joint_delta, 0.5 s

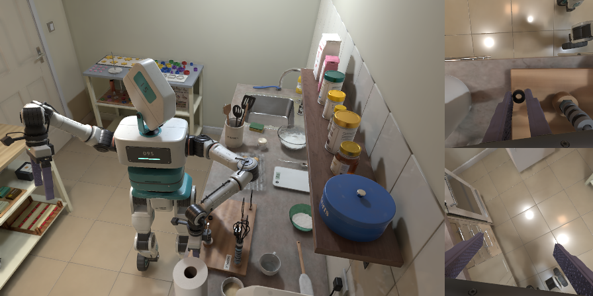R joints 154 40 -120 79 -58 96 -102, 487 -280 409, 34 0 -94, -66 -71 -25, 128. L joints 106 46 -108 94 100 -83 -47, 495 255 65, 0 0 -100, -100 4 0, 22. Torso joints 387. Base. Camera 1213 342 1193, -79 0 -61, -3 100 4

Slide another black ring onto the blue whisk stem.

R500499500498500501499500 L630570533569578373509496 B500500500
